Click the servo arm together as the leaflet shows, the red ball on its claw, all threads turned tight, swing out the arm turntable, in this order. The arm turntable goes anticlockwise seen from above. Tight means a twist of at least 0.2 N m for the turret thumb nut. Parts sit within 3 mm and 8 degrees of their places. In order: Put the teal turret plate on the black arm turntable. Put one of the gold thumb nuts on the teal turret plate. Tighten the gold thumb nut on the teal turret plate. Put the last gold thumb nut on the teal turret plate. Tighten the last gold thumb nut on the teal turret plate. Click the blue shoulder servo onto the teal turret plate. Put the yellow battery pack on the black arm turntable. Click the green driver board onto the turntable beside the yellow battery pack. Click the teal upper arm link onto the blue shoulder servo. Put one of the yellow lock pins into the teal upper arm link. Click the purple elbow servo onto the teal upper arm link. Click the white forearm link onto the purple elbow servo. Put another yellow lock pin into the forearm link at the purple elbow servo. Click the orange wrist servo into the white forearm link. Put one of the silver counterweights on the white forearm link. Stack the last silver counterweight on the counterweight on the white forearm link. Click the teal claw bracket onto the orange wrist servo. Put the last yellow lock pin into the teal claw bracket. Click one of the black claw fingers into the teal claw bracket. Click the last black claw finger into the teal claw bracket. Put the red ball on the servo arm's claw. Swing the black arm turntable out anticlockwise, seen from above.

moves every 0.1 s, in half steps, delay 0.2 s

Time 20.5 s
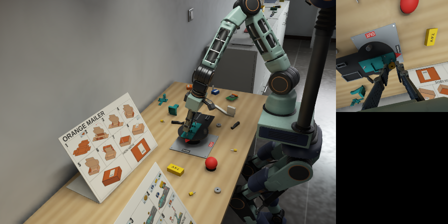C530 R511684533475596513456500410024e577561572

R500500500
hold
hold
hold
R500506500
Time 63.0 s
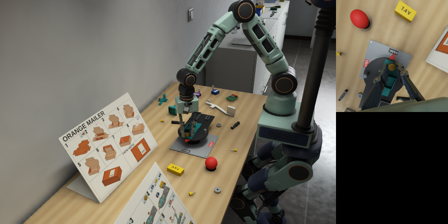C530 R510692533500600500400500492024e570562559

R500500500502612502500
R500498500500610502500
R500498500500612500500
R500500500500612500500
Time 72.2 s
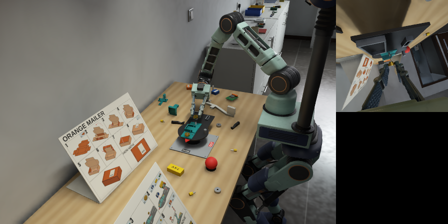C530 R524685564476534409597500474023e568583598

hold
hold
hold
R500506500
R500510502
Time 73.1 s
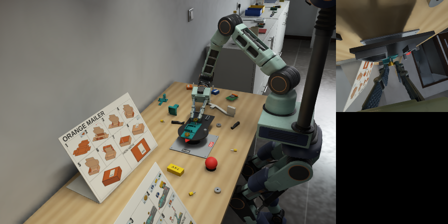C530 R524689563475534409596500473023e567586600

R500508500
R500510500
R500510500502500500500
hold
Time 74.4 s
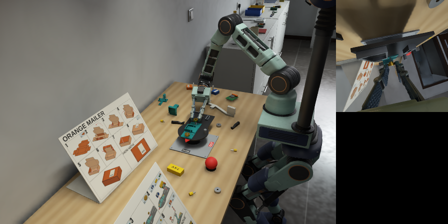C530 R524689563475535410596500473023e567585600

R500508500
R500510500
hold
hold
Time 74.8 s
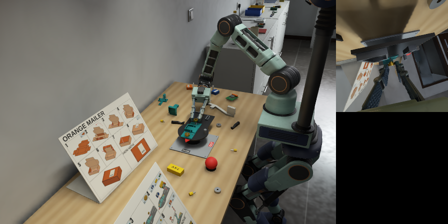C530 R524689563475534409596500473023e566586600

R500504500
R500498500
R502496500
R504498499500500500500
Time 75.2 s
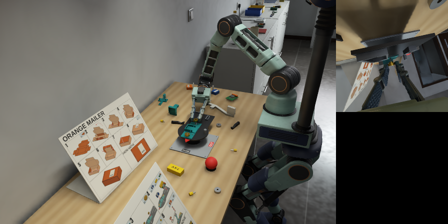C530 R524689563475533409596500473023e566586600

hold
R500502500
R500504498
R500506500
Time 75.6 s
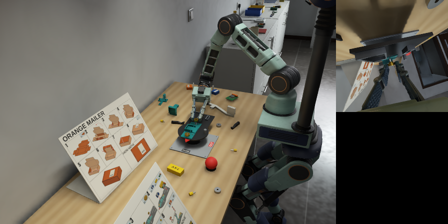C530 R524689563475534409596500473023e567585599

R500508500
R500510500
hold
hold
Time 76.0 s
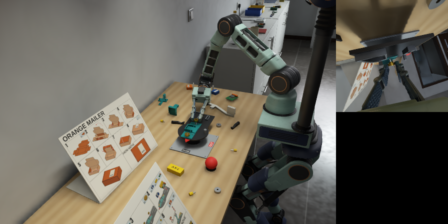C530 R524689563475533409596501473023e566586600

R500504500
R500498500
R498496498
R496498497
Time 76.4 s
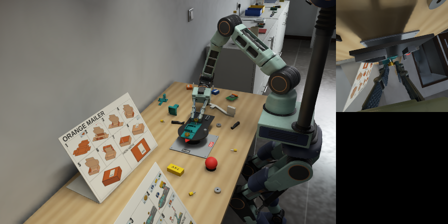C530 R524689563475533409596501473023e566586600

hold
hold
R500502500
R500506500
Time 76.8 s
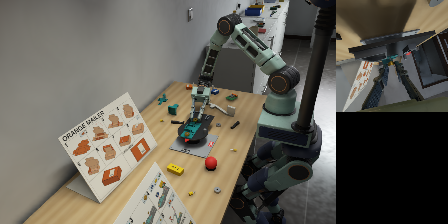C530 R524689563475534409596500473023e566585599

R500508500
R500508500
hold
hold
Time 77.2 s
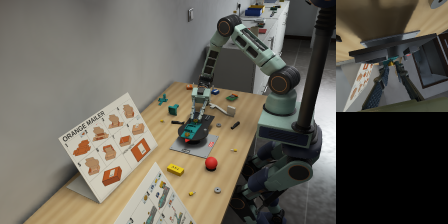C530 R524690563475534409596500473023e566586600

hold
R500506500
R500510500
hold
hold
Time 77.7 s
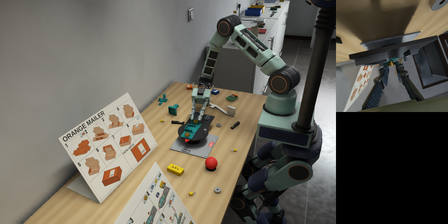C530 R524691563475534409596500473023e566587600

R500502502500500500510
R500502502500500500509
hold
hold
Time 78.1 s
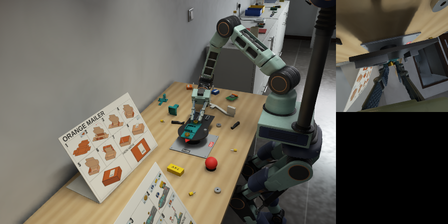C530 R524692563475534409596501473027e565588600

R500500500504500499500
R500496500518500496500
R500492500533500490500
R500488500550500485500
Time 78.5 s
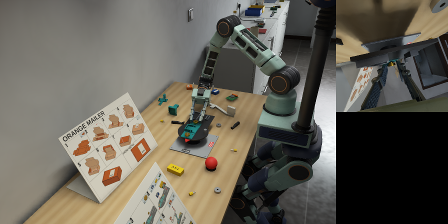C530 R524692563475536410596501473032e566587600

R500488500564498481500
R499488496568498479500
R499492492570500479500
R498496488572500480500
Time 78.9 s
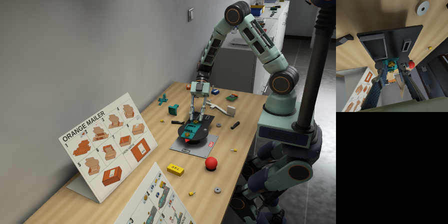C530 R524689563482571432597500474032e571569582

R496496486570500481500
R494496489560500482500
R495498491550500485500
R495498495537498491500
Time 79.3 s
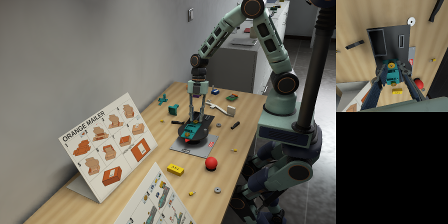C530 R523688560494597476596500473032e580555555

R497498494524498495500
R500500498510500497500
hold
hold
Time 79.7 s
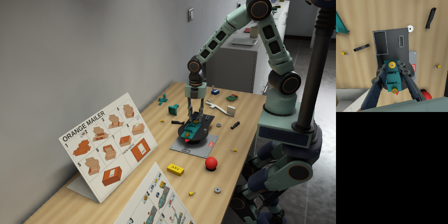C530 R522687559499600500596500474032e582554543

hold
R500502500500466500500
R500502500500430500500
R500500500500408500500
R502500500500396500500
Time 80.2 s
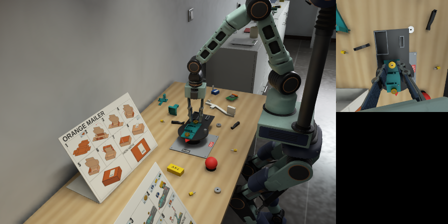C530 R522688559500600500599500483032e581555543

R500500500500392500500
R500500500498392498500
R500500500498392498500
R500500500500392500500
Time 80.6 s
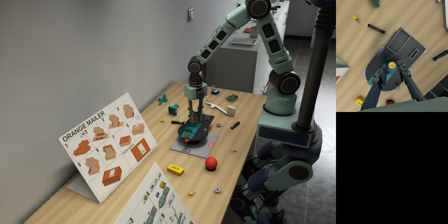C530 R522688559500600500583500556032e582554547

R500500500500392500500
R500500500498392500500
R500500500498390500500
R500500500500392500500
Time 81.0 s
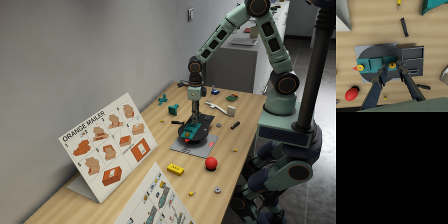C530 R522688559500600500516500599032e582554552

R500500500500392500500
R500500500498392500500
R500500500498392500500
R500500500500390500500
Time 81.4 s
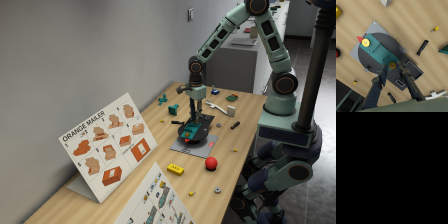C530 R522688559500600500438500579032e583554556

R500500500500390500500
R500500500500392500500
R500502500498392500500e502504516
R502502500498394500500
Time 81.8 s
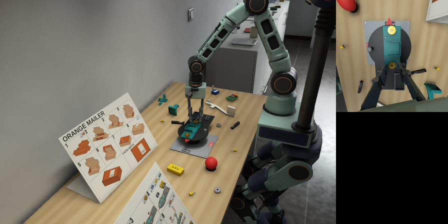C530 R522688559500600500402500518032e583555561

R500500500500392500500
R500502500500390500500
R500510500500392500500
R500514500498396500500
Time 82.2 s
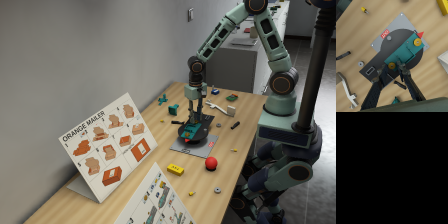C530 R522688559500600500420500441032e584556565

R500514500498402500500
R500514500500418500467e495520553
R500508500500452500500e498516545
hold
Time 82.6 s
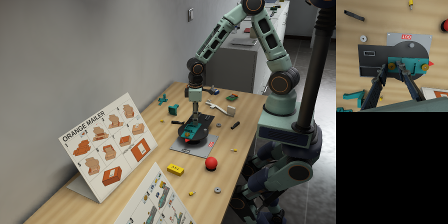C530 R522690559500600500496500400032e583558572

hold
hold
hold
R500500498500500500500
